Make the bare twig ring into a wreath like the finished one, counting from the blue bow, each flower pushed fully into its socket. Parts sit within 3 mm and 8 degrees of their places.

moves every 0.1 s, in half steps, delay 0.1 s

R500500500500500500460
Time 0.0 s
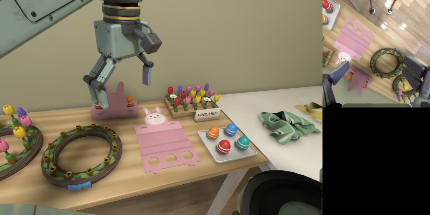C536 R484552331500600500436500423120e460524250

R508504506500502500460
R520508519502504501460
R536514536504508502460
R553520551505512503460
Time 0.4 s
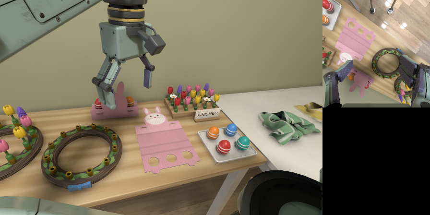C536 R488554334499600501433501425098e460523253

R567526563504516504460e496504576
R578530572506518505460e495512596
R581532576507518504461e499516600
R579532575508516502500e504524605
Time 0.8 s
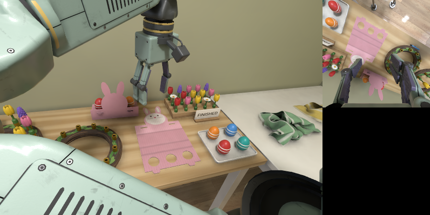C536 R505560351496600506424501435057e459524272

R580532578509518504500e512522606
R580532578509518504500e524508595
R582530577509518504500e532506592
R581530576507518504500e534524602
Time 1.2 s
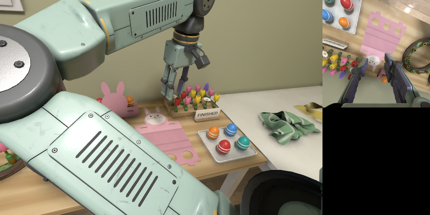C536 R520566365494599511417501444041e464527293

R578530577508518502500e536530598
R580534578508518502500
R581532579509518504500
R580530578509518504500
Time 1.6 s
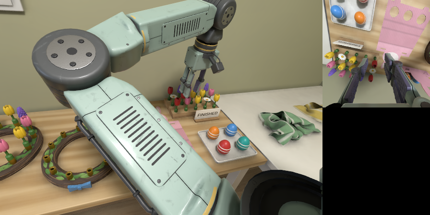C536 R536573381493599516410501456041e474531313

R578530577509518504500
R578532577510518503500
R571528569508516502500
R562524560507514504500
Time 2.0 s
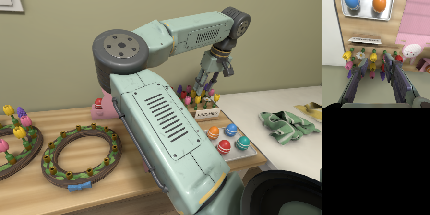C536 R552579396493597521406501467041e487533327

R547518548505510503500
R532514534504508500500
R516508521504504500500
hold
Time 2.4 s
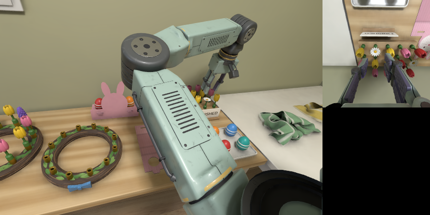C536 R560582403493597524404500473041e494535333

hold
hold
hold
hold
R498510499
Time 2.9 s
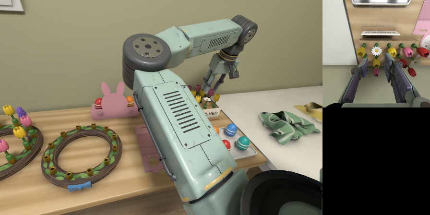C536 R560582404493597525404500473041e494535333

R498524499
R498538499
R500546500
R500546500
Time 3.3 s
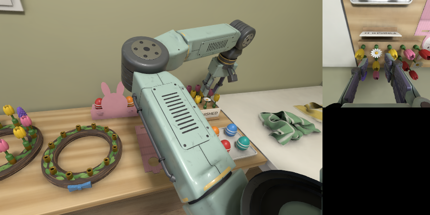C536 R560588404493597525404500473041e493538333

R500544500
R500532500
R500522500500500500488
R500510500
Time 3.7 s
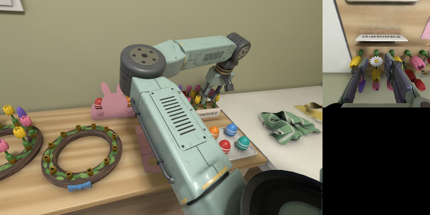C536 R560596404493597525404500473041e492541334

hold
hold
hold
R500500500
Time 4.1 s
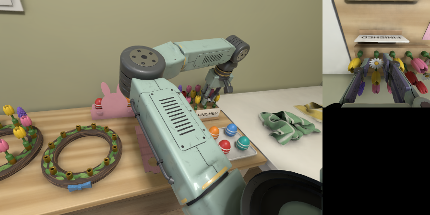C536 R560597404493597525404500473032e492541334

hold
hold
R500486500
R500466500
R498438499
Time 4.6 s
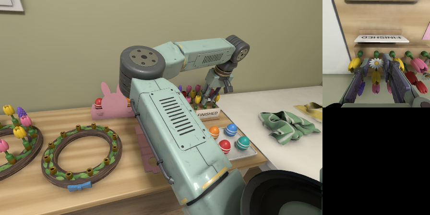C536 R560594404493597525404500473033e492540334

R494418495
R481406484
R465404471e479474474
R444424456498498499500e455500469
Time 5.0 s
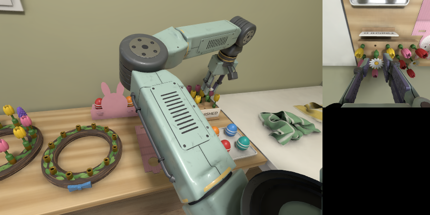C536 R557578401493596525404500473033e491533329

R426454443498494499500e436506454
R413480432499492502500
R409494428499490502500
R407502427497488501500
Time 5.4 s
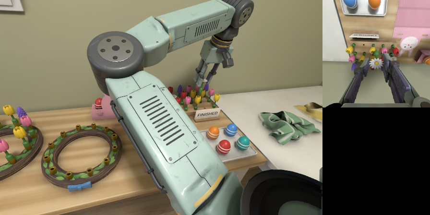C536 R540568387492596526405500468032e476533317

R405504426498484499500
R406502424498482499500e436502408
R408502425497482501500e444498403
R409502428497482501500
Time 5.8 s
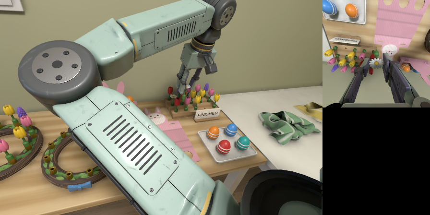C536 R523569374490596525409501459032e463534298

R409502428497480501500
R405502426498478499500
R407502427500478500500
R405504426499478502500
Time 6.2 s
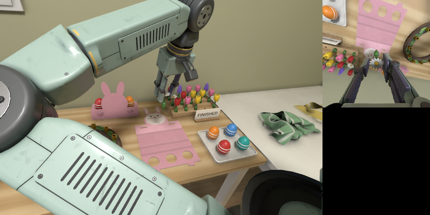C536 R501569357486596522417501445032e454538277

R411504428497480501500e483512395
R411506428497480501500e495498384
R409508428500480500500e506490376
R409510428500482500500e508506386
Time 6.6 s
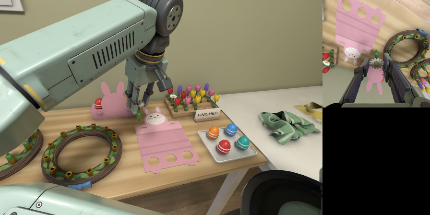C536 R484570343483597520424500434032e452539253

R411512428498484499500e512512394
R411516428497486501500e522506397
R411518428499488502500e524514402
R412524429499490502500
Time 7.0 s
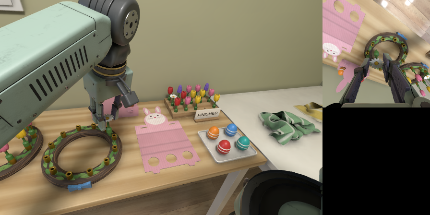C536 R466573328481597517432500427032e456542231

R419532435500492500500
R431540445
R447544458
R468542475
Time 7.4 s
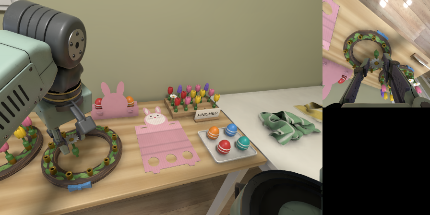C536 R449581314481597517435501424032e459552219

R486536488
R496522496
hold
hold
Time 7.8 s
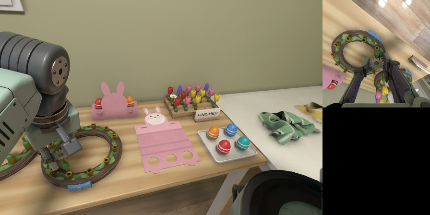C536 R447586313480597517435500424032e460555216

hold
R500508500
R498516499
R498522499
R500524500
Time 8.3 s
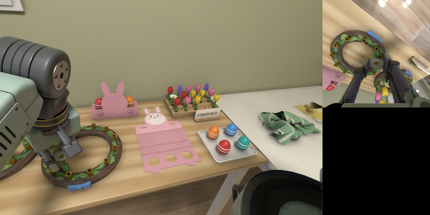C536 R446588313480597517435500424032e460556216

R500524500
R500522500
R500518500
R500514500
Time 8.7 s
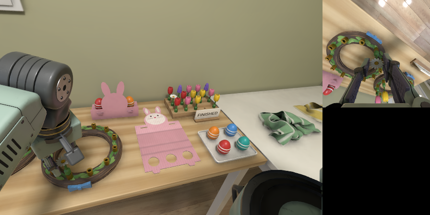C536 R447593313481597517435500424032e460559215

hold
hold
R500504500498500499510
R500504500498500499509
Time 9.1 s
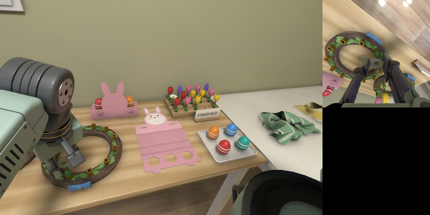C536 R447593313480597517435500424032e460559215

R500500500
hold
R500494500
R500490500
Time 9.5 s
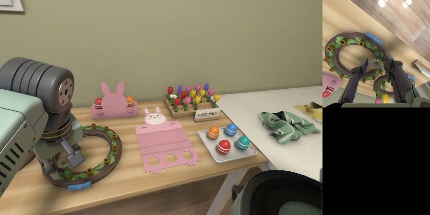C536 R447593313481597516435500424042e460559215

R500474500
R504456502502500501494
R517440515
R535436533
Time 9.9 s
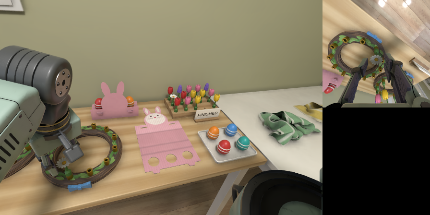C536 R447587313480596517436500424041e459554217

R559450556498504499500
R573472572498508499500
R583486580500512500500
R584494578500514500500
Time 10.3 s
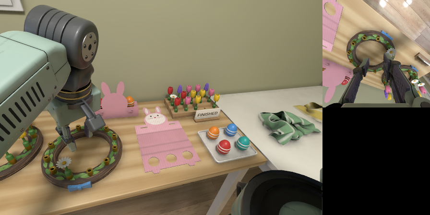C536 R460578325481597517433500426036e455544232

R586498579500516500500
R583500580500518500500
R585500580503522499500
R583500580503524499500
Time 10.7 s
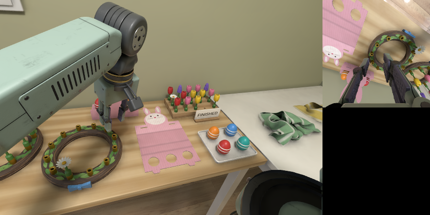C536 R479577344483597519423499436036e453538252

R584500578501524498500
R584500578501524498500
R584500578501524498500
R585502580502524501500
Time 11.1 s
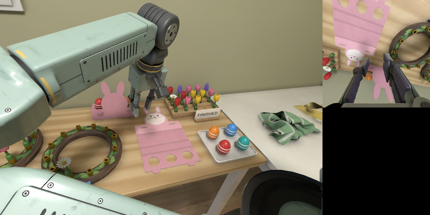C536 R497577360487597522413500451036e455534274

R581502579502522501500e521516611
R584502578503522499500e526526614
R585504580501520498500e536516607
R582504577500516500500
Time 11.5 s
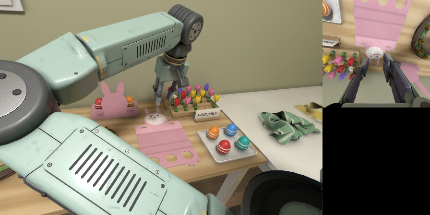C536 R514578377491597524407500464036e461537296

R582506577502514501500
R579510575503510499500
R568510565503508499500
R555512552
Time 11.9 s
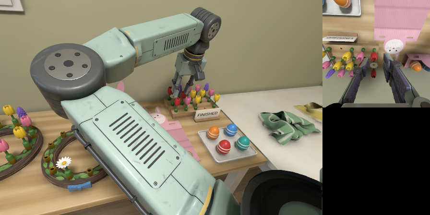C536 R529579390493597524404500471036e472536314

R538514537
R523514525
R510510512
hold
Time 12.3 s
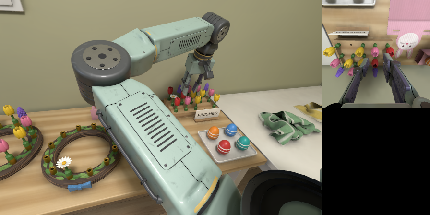C536 R536582397493597525404500472036e477537320

hold
hold
R498512499
R500524500
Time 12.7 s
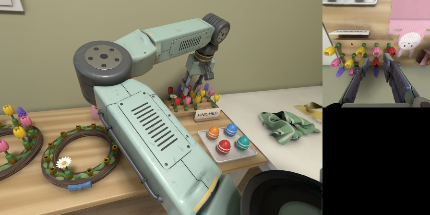C536 R537583397493597525404500472036e476537320

R500540500
R500548500
R500548500
R500542500
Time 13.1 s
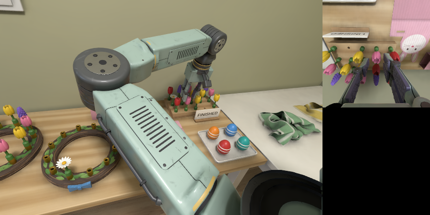C536 R537592398493596525404500472036e475541321

R501532498
R500522500500502500485
R500512500
hold
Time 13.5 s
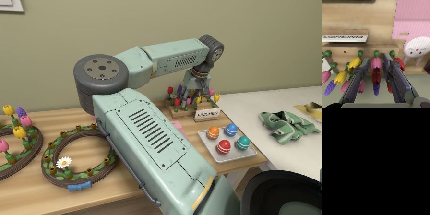C536 R537597397493597525404500473028e475543321

hold
hold
R500482500
R500460500
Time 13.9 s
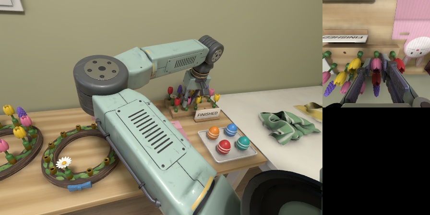C536 R537596397493597525404500473024e475543321

R498434499
R496416498
R480404486
R463406470500498500500
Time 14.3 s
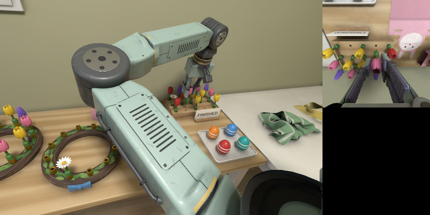C536 R535580396493597525404500473024e476536318

R441422453500496500500
R425446440498494499500
R413468432497490501500
R410484430497488501500
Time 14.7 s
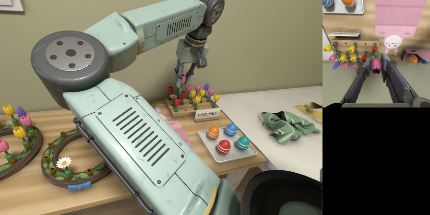C536 R518567383492597525405500468024e467531304

R408494429499484502500
R406500428500482500500e453518411
R409502428498480499500
R407502427498480499500
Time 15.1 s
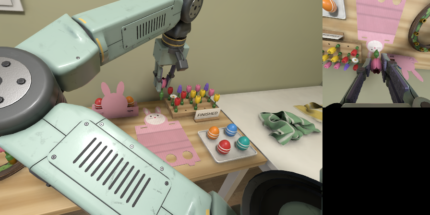C536 R502566370489596524409501458024e457534285

R409502428497478501500
R409502428497478501500
R407502427499476502500
R409504428500476500500
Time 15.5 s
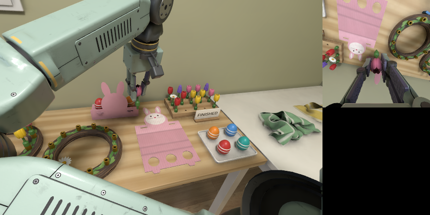C536 R482566354485596522417500444024e452538265

R409506428500478500500
R410508430497480501500e508498403
R408512429497480501500e515494403
R411512428500482500500e514508413
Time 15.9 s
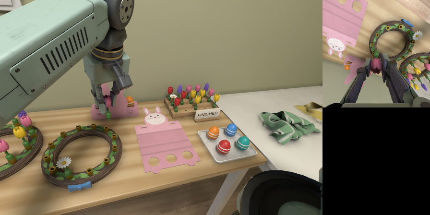C536 R463568339482597519427500432024e453539245

R410518430500484500500
R410524430500486500500e519514422
R413534432499488502500e525506423
R420542436499492502500e521516435
